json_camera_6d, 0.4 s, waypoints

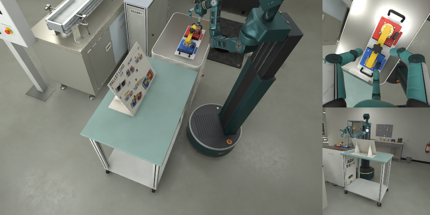R 272 -691 1709, -18 29 94, 88 47 2, 74, tips 0 -46 152, 39 23 152, -39 23 152. Base. Camera 2128, 5 -55 -83
{"arm": {"position": [0.272, -0.691, 1.709], "rotation": [0.438, -0.834, 0.335, 0.881, 0.472, 0.023], "gripper": 0.074, "thumb": [0.000, -0.046, 0.152], "index": [0.039, 0.023, 0.152], "middle": [-0.039, 0.023, 0.152]}, "base": [0.000, 0.000, 0.000]}

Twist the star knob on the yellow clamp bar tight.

{"done": true}
